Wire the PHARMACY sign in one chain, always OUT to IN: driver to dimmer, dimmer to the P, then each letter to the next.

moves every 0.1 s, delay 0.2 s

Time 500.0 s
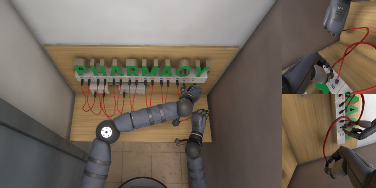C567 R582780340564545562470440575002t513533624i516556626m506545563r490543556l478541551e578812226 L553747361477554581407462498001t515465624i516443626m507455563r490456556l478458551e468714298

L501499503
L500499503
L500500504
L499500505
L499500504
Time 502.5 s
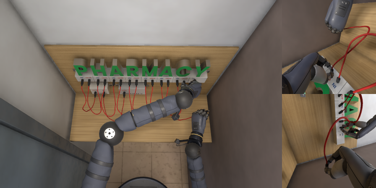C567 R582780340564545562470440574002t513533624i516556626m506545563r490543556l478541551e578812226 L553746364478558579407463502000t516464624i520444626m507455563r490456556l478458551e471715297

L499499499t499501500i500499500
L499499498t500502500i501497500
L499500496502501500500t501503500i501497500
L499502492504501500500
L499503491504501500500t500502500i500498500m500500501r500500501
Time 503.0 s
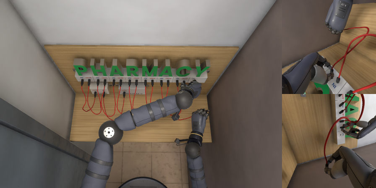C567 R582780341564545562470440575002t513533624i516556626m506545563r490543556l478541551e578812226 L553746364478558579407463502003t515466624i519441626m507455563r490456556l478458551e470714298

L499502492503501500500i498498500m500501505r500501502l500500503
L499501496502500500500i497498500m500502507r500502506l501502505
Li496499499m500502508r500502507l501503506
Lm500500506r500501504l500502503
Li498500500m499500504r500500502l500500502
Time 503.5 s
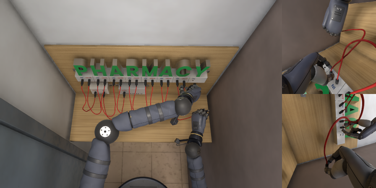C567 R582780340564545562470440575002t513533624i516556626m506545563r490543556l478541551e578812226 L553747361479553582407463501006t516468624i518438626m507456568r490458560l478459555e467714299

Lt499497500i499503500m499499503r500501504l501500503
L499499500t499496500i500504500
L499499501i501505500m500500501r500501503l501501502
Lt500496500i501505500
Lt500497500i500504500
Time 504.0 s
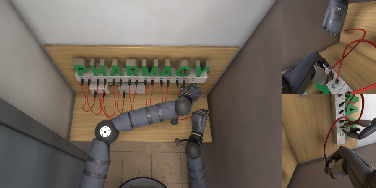C567 R582780340564545562470440575002t513533624i516556626m506545563r490543556l478541551e578812226 L553747361479553582407463501002t515466624i516440625m506456574r490460566l479461560e467714299

Lt500497500i500505500
Lt500500501i500502500
L500500502t501495498i501506497m500500499r500500499l500500499
L500500503t501488496i502511495m500500497r500500497l500500497
L499500505t502483493i503515493l501500497
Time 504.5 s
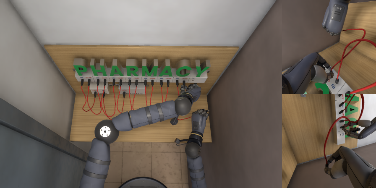C567 R582780340564545562470440575002t513533624i516556626m506545563r490543556l478541551e578812226 L553747361479553582407463501000t515464625i516444626m506457574r490460566l479461560e467714299

L499500506i503515494m500500497r500500497
L498500507t501486495i502513495m500500497r500500497l501499497
L497501508t500493498i501508498m500500497
Lt499495498i500506498m500500497r500500497
L497501508r500499498l500499499
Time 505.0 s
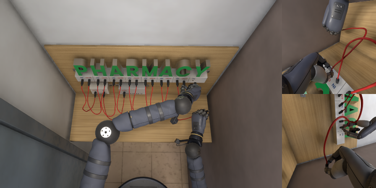C567 R582780340564545562470440574002t513533624i516556626m506545563r490543556l478541551e578812226 L553746362480553582407463501000t516462624i517446625m506456570r490460562l479461556e467715298

hold
hold
Lm500500501r500499501l500500501
hold
L498502509
L499503510
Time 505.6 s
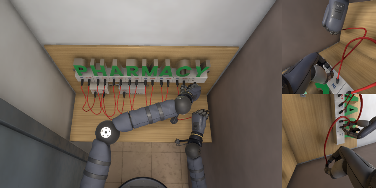C567 R582780340564545562470440574002t513533624i516556626m506545563r490543556l478541551e578812226 L553746362480554582407463502000t516464624i517447624m506456568r490459560l479459555e467715298

L498503512
L497502513e500499499
L496502514e500497499
L496502512
hold
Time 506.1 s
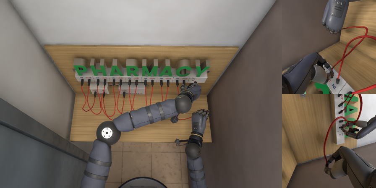C567 R582780340564545562470440574002t513533624i516556626m506545563r490543556l478541551e578812226 L554747363480554582407463502000t517464624i517447624m506456569r490459561l479459555e468714298

hold
R500502503500500500500
hold
hold
L497502508
L498501505
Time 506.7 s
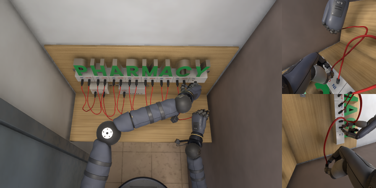C567 R582779340564545562470440574002t513533624i516556626m506545563r490543556l478541551e578812226 L554747363480553582407463502000t517463624i517447625m506456569r490459561l479459555e469714298

L499501502
L500500500m500500499
L500500499
L500500498
Lt500492498i501506498r499500499l500500499
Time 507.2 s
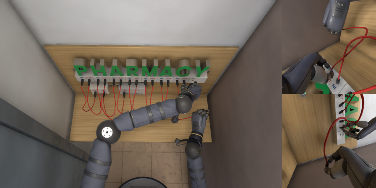C567 R582780341564545562470440574002t513533624i516556626m506545563r490543556l478541551e578812226 L554747363479553582407463501000t516464624i517446625m506456568r490459561l479459555e468714298

Lt500491498i501507498m500500499r499500498
Lt500490497i501509497m500500497r500499497l500500498
Lt500492498i501507498l500499498
Lt500495499i501504499m500499498r500499498
Lr499500500
L501499499m500500501r500500501l501501501
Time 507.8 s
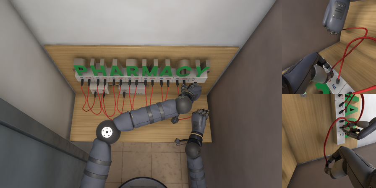C567 R582780340564545562470440574002t513533624i516556626m506545563r490543556l478541551e578812226 L554747362479553582407463501000t515464624i517446625m506455565r490458558l478458553e468713298

hold
hold
L501500499
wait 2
Li500503499m500500501r500501501l500500501
Lt500500499i499497500m500500502r500502503l500500502
Lt500506500i499491500m500499504r500501503l500500503
Lt500507500i499489500m500500505l500500503
Lt500507500m500500504r500500502l500500503
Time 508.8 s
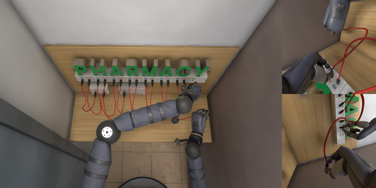C567 R582780340564545562470440574002t513533624i516556626m506545563r490543556l478541551e578812226 L554747362479553582407463501000t515465624i516444625m506456568r490459561l479460555e468713298

Lt500504500m500500502r500500502
L499499500t500501500m500500502
Lr500500502l500501501
L500499500
L500499500m500501501r500500502
L502495497l501501501
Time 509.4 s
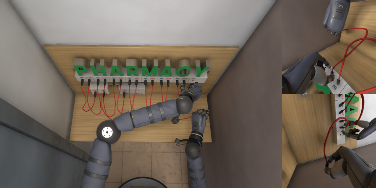C567 R582780340564545562470440574002t513533624i516556626m506545563r490543556l478541551e578812226 L554746362479553582407463501011t515471624i516435625m506456573r490459565l478460559e469713298

L504489492
L504486480
L502487466
L496493456501499499500
L488501453501498498500
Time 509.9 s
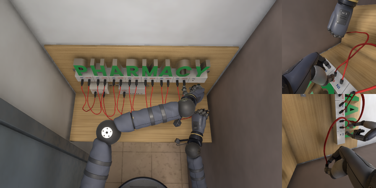C567 R582780340564545562470440574002t513533624i516556626m506545563r490543556l478541551e578812226 L556742354480553582407463501010t515471625i516435625m506457574r490459566l479461560e468710297

L483508453500497498500e480490501
L481512453500496497500
L480514454501495497500
L479517455501495497500
L477520459500494497500
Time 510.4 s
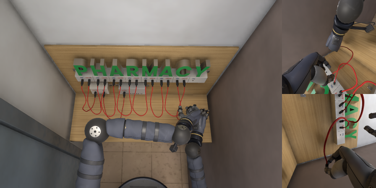C567 R582780340564545562470440574002t513533624i516556626m506545563r490543556l478541551e578812226 L547745328478553582406467495010t515471625i516435625m506457574r490459566l479461560e458705298

L474525464500493496500
L471531472501492495500
L469536482501492495500e490514504
L468539491501492495500
L467540499501491494500
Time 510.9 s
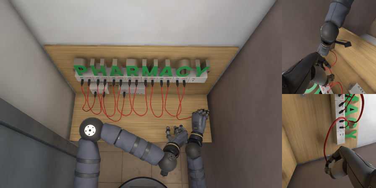C567 R582780340564545562470440574002t513533624i516556626m506545563r490543556l478541551e578812226 L533760310472554580405475483010t515471625i516435625m506457574r490459566l479461560e452710300

L466540503501490493500
L465538503502490493500
L467534503502491494500
L470529502502492495500
L476522502501494496500e484515499
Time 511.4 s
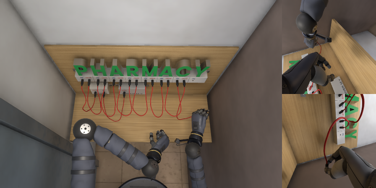C567 R582780340564545562470440574002t513533624i516556626m506545563r490543556l478541551e578812226 L514781311465555576407488466010t515471625i516435625m506457574r490459566l479461560e441725302

L483516501501496497500e489510499
L490509501501498498500e493506499
L496503500500499499500
hold
L501500500
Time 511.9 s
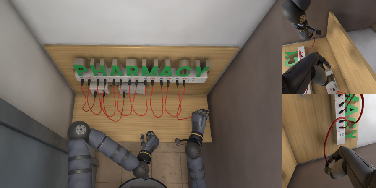C567 R582780340564545562470440574002t513533624i516556626m506545563r490543556l478541551e578812226 L505788311463556574409493460010t515471625i516435625m506457574r490459566l479461560e435730302

hold
Le497510499
Le490529497
Le486542494
L499500500e486547491
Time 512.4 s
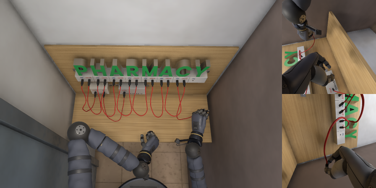C567 R582780340564545562470440574002t513533624i516556626m506545563r490543556l478541551e578812226 L506788311463556574409493460010t515471625i516435625m506457574r490459566l479461560e433736301

Le489547488
Le491546486
Le494545483
Le497544481
L500500500500500500500e499543479
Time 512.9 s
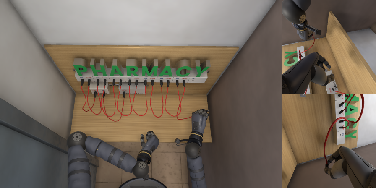C567 R582780340564545562470440574002t513533624i516556626m506545563r490543556l478541551e578812226 L506788311463556574409493460010t515471625i516435625m506457574r490459566l479461560e427761294

Le501542477
Le504540475
L500501499e506539473
Le509538471
Le512536469
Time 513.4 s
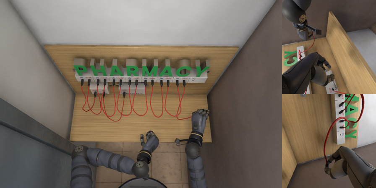C567 R582780340564545562470440574002t513533624i516556626m506545563r490543556l478541551e578812226 L506788311463556574409493460010t515471625i516435625m506457574r490459566l479461560e428783282

Le514533467
L500500500500500500500e517531465
Le519529463
Le522527462
Le520521467
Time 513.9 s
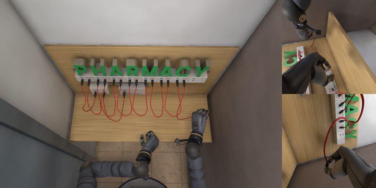C567 R582780340564545562470440574002t513533624i516556626m506545563r490543556l478541551e578812226 L506788311463557574409493460010t515471625i516435625m506457574r490459566l479461560e436801263

hold
hold
hold
L495504501500498499500
L489509501501496499500
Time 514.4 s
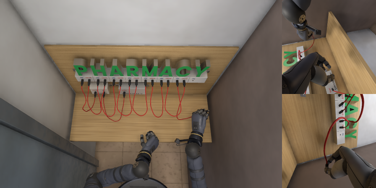C567 R582780340564545562470440574002t513533624i516556626m506545563r490543556l478541551e578812226 L506788311463556574409493460010t515471625i516435625m506457574r490459566l479461560e441806255

L484514501501495498500
L481516501501495496500
L481515502501495496500
L484513501501496497500
L490508500
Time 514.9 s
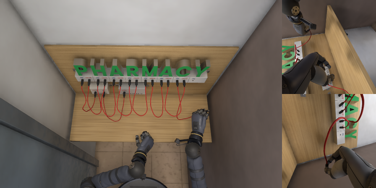C567 R582780340564545562470440574002t513533624i516556626m506545563r490543556l478541551e578812226 L497795312460557572412498452010t515471625i516435625m506457574r490459566l479461560e432808248

hold
hold
hold
hold
hold
L500500501
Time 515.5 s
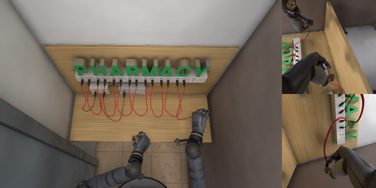C567 R582780340564545562470440574002t513533624i516556626m506545563r490543556l478541551e578812226 L495797312459557571413500451010t515471625i516435625m506457574r490459566l479461560e429808245

hold
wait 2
R500498500 L500499500
R500495500e499495500 L500495500e501496497
R500489500e499488499 L500489500e501489497
R500484499e499483499 L500483499e500483498
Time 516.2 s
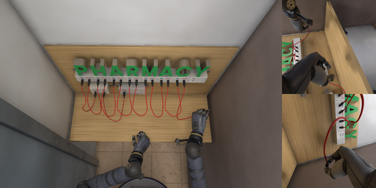C567 R582779341564545562470440574002t513533624i516556626m506545563r490543556l478541551e578811226 L495797313459557571413500451010t515471625i516435625m506457574r490459566l479461560e430807245

R499479499e500480501 L500479499e500480500
R499475500e501479503 L500475500e502479502
R500474500e502479504 L500474501e502479503
R500477500e501479502 L500477500e501480502
R500479500e500480501 L500480500e500480500
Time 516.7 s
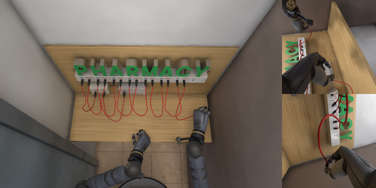C567 R582767340564545562470440574002t513533624i516556626m506545563r490543556l478541551e578801227 L495785312459557571413500451010t515471625i516435625m506457574r490459566l479461560e430797246

R500481500e499480500 L500482500e499480499
R500480500e500480500 L499481500e499480499
R500479500e500480500 L499479500e500480500
R500480500e500480500 L500480500e500480500
R500480500e500480500 L500480500e500480500
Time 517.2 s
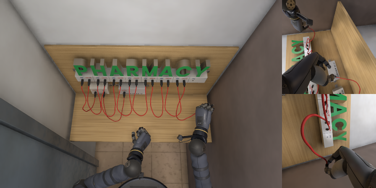C567 R582756340564545562470440574002t513533624i516556626m506545563r490543556l478541551e578790227 L495773312459557571413500451010t515471625i516435625m506457574r490459566l479461560e430786246

R500481500e500480499 L500481499e499480499
R500480500e500480499 L500481499e499480499
R500481500e500480499 L500480500e500480500
R500479500e500480500 L500479500e500480501
R500480500e499480500 L500480500e500480500
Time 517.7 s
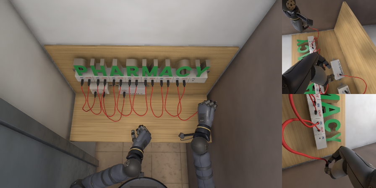C567 R582745340564545562470440574002t513533624i516556626m506545563r490543556l478541551e578779227 L495763312459557571413500451010t515471625i516435625m506457574r490459566l479461560e430775246

R500480500e500480500 L500480500e500480499
R499481499e500480499 L500481500e500480499
R499481499e500480499 L500481500e499480499
R500483500e499480498 L500484500e498480498
R500488500e498483497 L500488500e497482497
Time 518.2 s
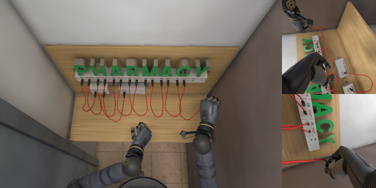C567 R582734340564545562470440574002t513533624i516556626m506545563r490543556l478541551e578768227 L495752312459557571413500451010t515471625i516435625m506457574r490459566l479461560e430764246

R500494500e499490497 L500494500e498490498
Re500497499
L500499500
hold
hold
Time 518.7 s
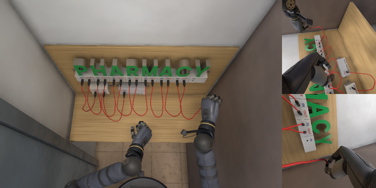C567 R582731340564545562470440574002t513533624i516556626m506545563r490543556l478541551e578763226 L495749312459557571413500451010t515471625i516435625m506457574r490459566l479461560e429759245

hold
R496500501497500498500
R493501502494499495500
R489502503490497493500
R486502504487496491500
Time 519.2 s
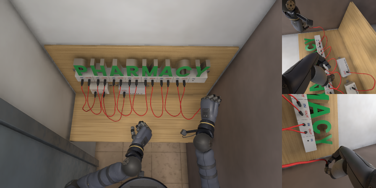C567 R581732341566545560468445577002t513533624i516556626m506545563r490543556l478541551e578763227 L495749312459557571413500451010t515471625i516435625m506457574r490459566l479461560e430759245

R484502504486496489500
R483503505486496489500
R484503505486496489500
R485502504486496489500
R485502503486495489500
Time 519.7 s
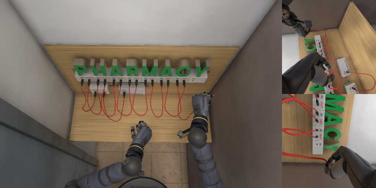C567 R573733343571546554454473584002t513533624i516556626m506545563r490543556l478541551e582760239 L495749312459557571413500451010t515471625i516435625m506457574r490459566l479461560e430759245

R485502503486495489500
R486502503486495488500
R487502503486495488500
R488502503487494489500
R489501502487494489500
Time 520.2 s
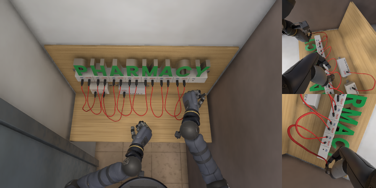C567 R565734344576543548444507582002t513533624i516556626m506545563r490543556l478541551e581756251 L495749312459557571413500451010t515471625i516435625m506457574r490459566l479461560e430759245

R491501501487494488500
R493500500488493488500
R495500500490493490500
R497499499492494492500
R499499499494496494500
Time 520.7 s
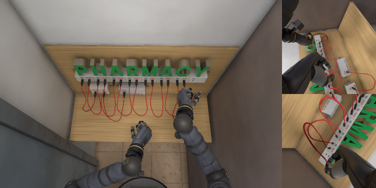C567 R561735345579537549439537570002t513533624i516556626m506545563r490543556l478541551e581751260 L495749312459557571413500451010t515471625i516435625m506457574r490459566l479461560e430759245

R499499499496497496500
R499500500498498498500
hold
hold
hold
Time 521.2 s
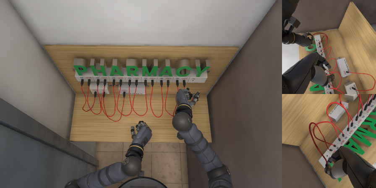C567 R560735345579535551438546564002t513533624i516556626m506545563r490543556l478541551e582750262 L495749312459557571413500451010t515471625i516435625m506457574r490459566l479461560e430759245

R500499500e494503498
Re481509494
Re471513490
R499500499e467513489
Re466511489
Re473508491
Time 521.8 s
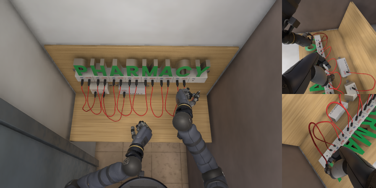C567 R560734345579535551438545564002t513533624i516556626m506545563r490543556l478541551e571754258 L495749312459557571413500451010t515471625i516435625m506457574r490459566l479461560e430759245

hold
R501500500
hold
hold
hold
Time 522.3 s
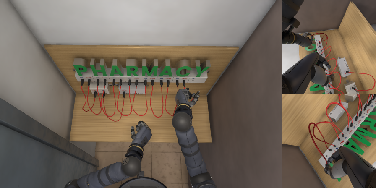C567 R560734345579535551438545564002t513533624i516556626m506545563r490543556l478541551e564756256 L495749312459557571413500451010t515471625i516435625m506457574r490459566l479461560e430759245

R500500499498498498500
R500500498497496496500e513497504
R502498497496495494500e522494507
R504498497495493493500e526492508
R506498497493490492500e524493506
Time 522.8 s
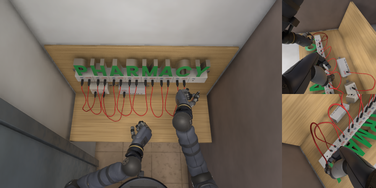C567 R560734344578533553438550561002t513533624i516556626m506545563r490543556l478541551e569755257 L495749312459557571413500451010t515471625i516435625m506457574r490459566l479461560e430759245

R506499496492488492500
R505500497494487494500
R504501499495488497500
R504502500496492499500
R502501501497495499500
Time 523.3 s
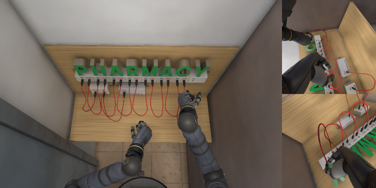C567 R563734343570530565435564541002t513533624i516556626m506545563r490543556l478541551e580753258 L495749312459557571413500451010t515471625i516435625m506457574r490459566l479461560e430759245

R501501500
R500500500500499500500
hold
hold
hold
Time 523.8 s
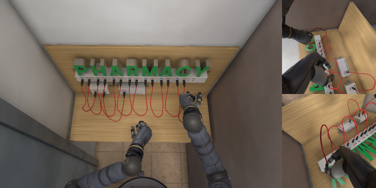C567 R563734344566531568433566534002t513534624i516556626m506545563r490543556l478541551e582752258 L495749313459557571413500451010t515471625i516435625m506457574r490459566l479461560e430759245

Re487505497
Re474509494
Re468510494
Re468509494
Re475506495
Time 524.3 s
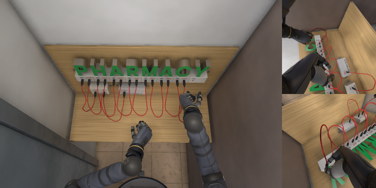C567 R563734344566531568433566534002t513534624i516556626m506545563r490543556l478541551e573755256 L495749312459557571413500451010t515471625i516435625m506457574r490459566l479461560e430759245

hold
hold
R501500500
hold
hold
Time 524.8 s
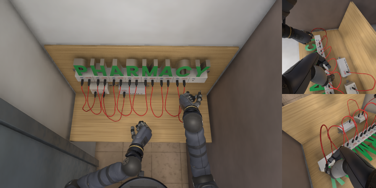C567 R563734344566531568433566534002t513534624i516556626m506545563r490543556l478541551e567757255 L495749312459557571413500451010t515471625i516435625m506457574r490459566l479461560e430759245

R500501501499498501500
R500503502498495502500e512498501
R502505503497492503500e522496501
R502507504497490504500e526496501
R502511506496489506500e526496499
